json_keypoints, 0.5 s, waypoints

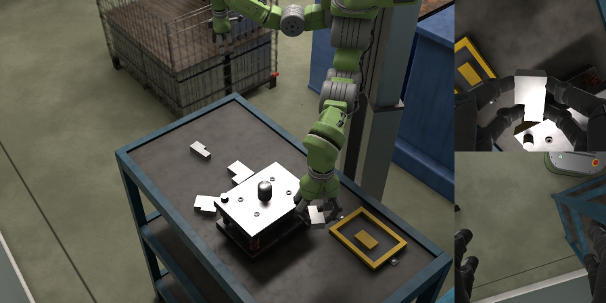R 443 -299 1052, 0 -1 -100, -17 99 -1, 126, tips 18 -74 147, 18 74 147, -18 74 147, -18 -74 147. L 291 702 1155, 0 0 -100, 100 -3 0, 28, tips 18 22 146, 18 -22 146, -18 -11 146, -18 21 146. Base. Camera 543 1491 2152, -4 -73 -69, -99 10 -5
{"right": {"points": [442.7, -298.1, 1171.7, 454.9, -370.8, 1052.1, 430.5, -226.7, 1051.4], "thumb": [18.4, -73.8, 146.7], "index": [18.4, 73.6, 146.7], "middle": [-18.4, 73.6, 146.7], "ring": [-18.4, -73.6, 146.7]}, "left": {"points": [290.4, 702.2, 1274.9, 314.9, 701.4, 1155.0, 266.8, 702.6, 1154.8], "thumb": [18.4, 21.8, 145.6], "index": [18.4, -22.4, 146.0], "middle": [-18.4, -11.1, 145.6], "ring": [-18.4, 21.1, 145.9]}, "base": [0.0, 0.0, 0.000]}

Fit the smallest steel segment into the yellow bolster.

{"right": {"points": [442.7, -298.2, 1171.9, 454.9, -370.7, 1052.1, 430.4, -226.7, 1051.6]}, "left": {"points": [138.8, 713.7, 1165.7, 153.7, 720.6, 1045.6, 123.5, 706.1, 1045.7], "thumb": [18.4, -10.2, 128.8], "index": [18.4, 23.5, 117.8], "middle": [-18.4, 31.1, 113.6], "ring": [-18.4, -23.6, 117.9]}}
